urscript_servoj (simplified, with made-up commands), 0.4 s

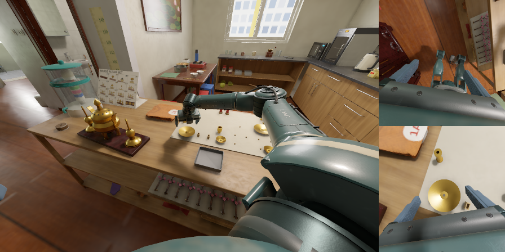R joints 89 56 -103 79 -112 59 58, 605 -414 85, 43 -19 -88, -41 -91 0, 110. L joints 107 43 -64 118 -59 115 -94, 314 160 355, 0 0 -100, 0 -100 0, 110. Torso joints 334. Base. Head -37 36. Camera 99 -53 518, 65 -49 -59, -60 -80 0
right: servoj([1.5537, 0.9698, -1.8054, 1.3867, -1.9500, 1.0223, 1.0050])
right: rq_move(1)
left: servoj([1.8684, 0.7445, -1.1218, 2.0657, -1.0243, 2.0038, -1.6442])
left: rq_move(0)
set_torso([0.334])
set_base([0.000, 0.000, 0.0000])
set_head([-0.6459, 0.6290])

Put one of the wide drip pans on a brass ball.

right: servoj([1.5196, 0.9577, -1.8100, 1.3685, -1.9671, 0.9894, 1.0189])
set_head([-0.6437, 0.6292])
